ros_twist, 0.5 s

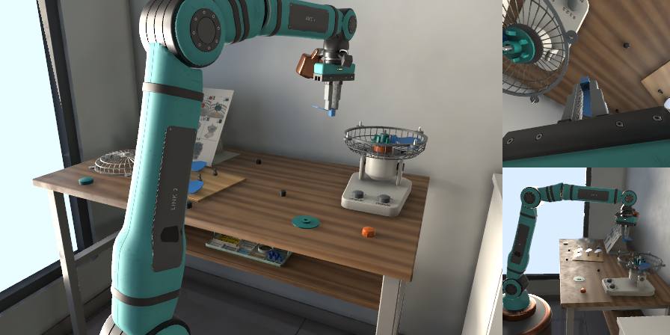R 641 -367 261, 0 1 -100, -51 86 1, 13. Base. Camera -497 -293 441, 94 14 -32, 14 -99 0

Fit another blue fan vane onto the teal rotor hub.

twist: {linear: {x: 0.011, y: -0.193, z: -0.038}, angular: {x: -0.01, y: 0.00, z: 1.04}}
gripper: {position: 0.000}
cmd_vel: {linear: {x: 0.000, y: 0.000}, angular: {z: 0.000}}
